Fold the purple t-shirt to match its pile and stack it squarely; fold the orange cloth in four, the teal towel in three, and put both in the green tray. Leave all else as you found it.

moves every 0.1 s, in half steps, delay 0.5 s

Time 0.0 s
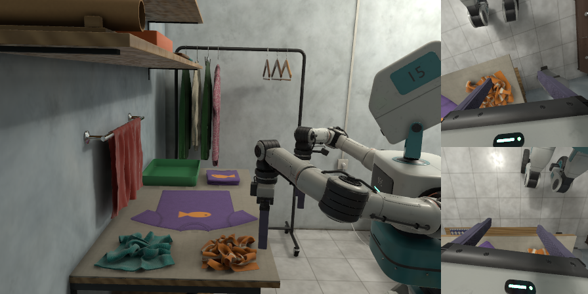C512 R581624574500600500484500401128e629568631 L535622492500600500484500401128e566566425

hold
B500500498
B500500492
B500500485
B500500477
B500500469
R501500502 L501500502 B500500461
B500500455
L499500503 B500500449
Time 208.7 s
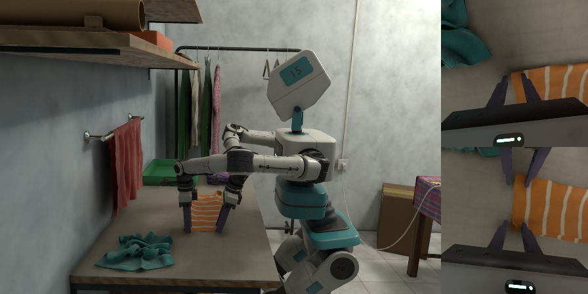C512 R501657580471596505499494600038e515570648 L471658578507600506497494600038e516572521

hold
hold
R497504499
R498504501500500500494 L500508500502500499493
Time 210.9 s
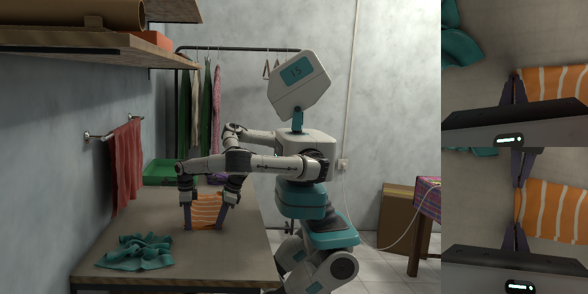C512 R500658583470595505499495600004e514570651 L471659581507600506496495600005e515573524

R501472509498500501500 L501472509504500502495
R499468514496500500500 L500468512505500501500
R500464519496498500500 L499464517507500503500
R500460519496498500500 L499462522508500502500
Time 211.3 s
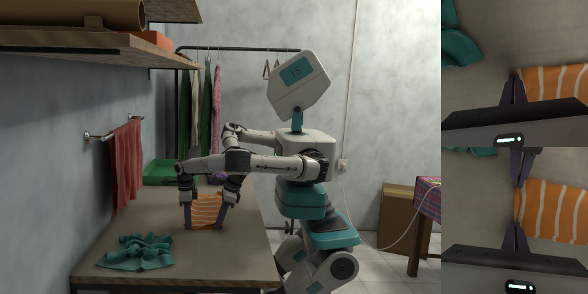C512 R500658584471596504499495600004e514570652 L471658582507600506497494600004e515572525

R500458523496498500500 L501458525508502502500
R500458528496500500500 L500458528508502502500
R501460532496500500500 L501458532508500502500
R500460535496498500500 L501458537508500502500
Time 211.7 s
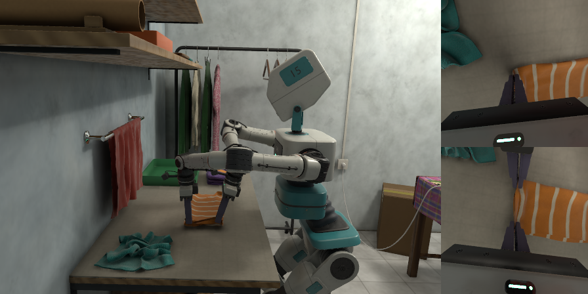C512 R500650587470596502498498600004e513565658 L471651585505599511497489599003e516570523

R500460542495498499500 L500460542509502504500
R500462547495500499500 L500462547511502503500
R499464549496500500500 L500464551510500501500
R500466551496498500500 L500466554508500502500
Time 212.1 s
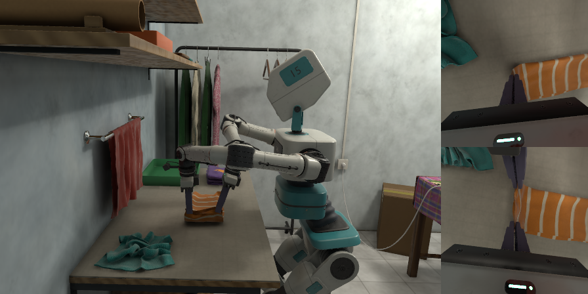C512 R500642592470595498497501600004e513561665 L471643590504599516498484599003e517567523

R500472554496498500500 L500470554509500504500
R501476556496500500500 L501474556509500504500
R502478557496500500500 L500478558509500504500
R499480561496498500500 L499480561511502503500
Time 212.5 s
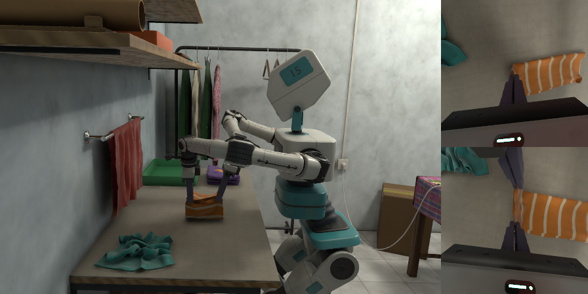C512 R500632603470595493496506600004e515556682 L471633601502597524499476597003e516564526

R499482561496498500500 L501482564511502503500
R500484563496500500500e537502573 L501484564508500502500
R501488564496500500500 L500488566508500502500e494492541
R501492564496498500500 L500492566509500504500e495494538
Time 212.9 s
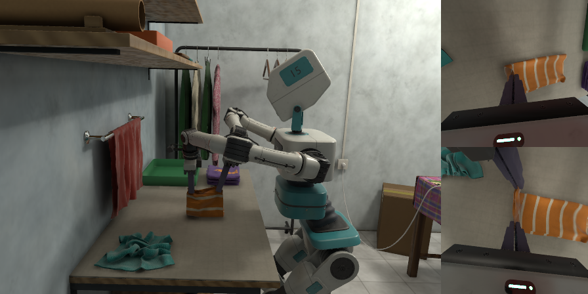C512 R500627615469595489495510599004e519555697 L471627613500595530500470595003e515563532

R499498564496498500500 L500498563509500504500
R499502564496500498500 L500502563509502504500
R500506563496500498500 L501506564511502503500
R501510564496498500500 L503508566511500503500
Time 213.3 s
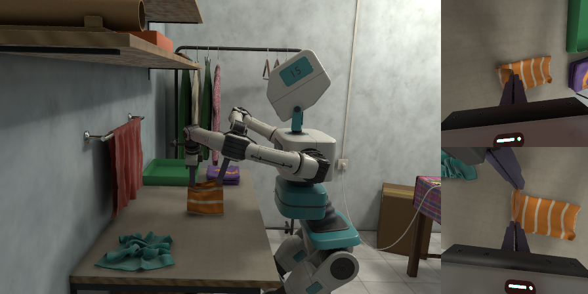C512 R500623629469594485494514599004e527557714 L471624627499593536501464593003e513562540

R500512563496498500500 L501510564509500504500
R501512560496500500500 L499512561509500504500
R500514558496500500500 L500514558509500504500
R502516557496498500500 L501514556509500504500
